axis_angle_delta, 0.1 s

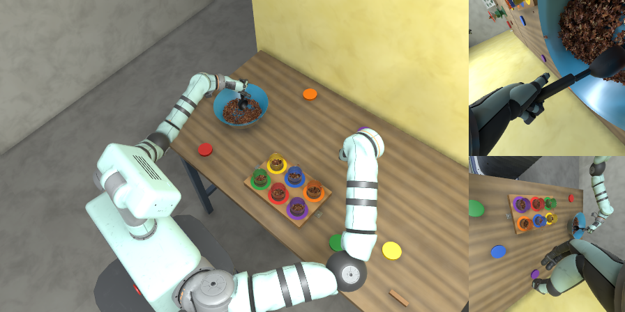R 612 -199 321, 60 -23 -76, -23 87 -45, 26, tips 13 20 104, 17 59 105, 4 59 105. L 686 411 150, 90 25 -37, -25 97 4, 0, tips 55 -80 66, 19 -34 51, 4 -35 46. Base. Camera 58 -500 1292, 26 49 -83, 76 -63 -13

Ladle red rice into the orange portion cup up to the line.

right position: 0.4 -1.7 0.7; rotation: 0.98 -0.13 0.17 2.0; gripper: 2.6; thumb: 0.0 0.0 0.0; middle: 0.0 0.0 0.0
left position: 0.0 -2.8 -0.1; rotation: -0.34 0.06 -0.94 5.9; thumb: -0.1 0.0 0.1; index: 0.1 -0.2 -0.3; middle: 0.0 -0.4 -0.2
base: 0.0 0.0 0.0
